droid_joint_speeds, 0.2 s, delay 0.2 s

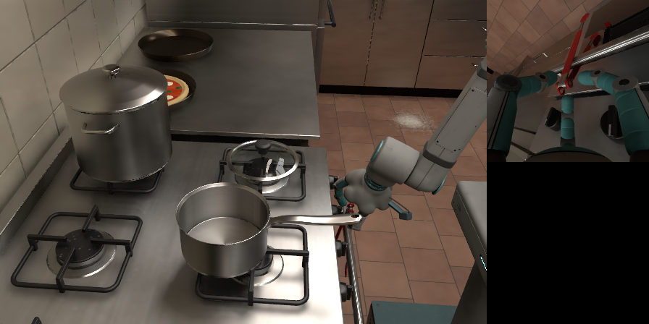R joints -5 -15 47 128 -66 30 43, 382 -126 778, 14 -45 -88, 92 39 -5, 40, tips 0 -30 179, 25 15 178, -26 15 179. Camera 586 863 1604, 7 -82 -57, -100 -8 0

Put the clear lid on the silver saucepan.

[-0.06, -0.28, -0.68, 0.27, 1.06, 0.32, -0.67, 0.64, 0.000, -0.018, 0.000, 0.013, 0.010, 0.000, -0.014, 0.010, 0.000]
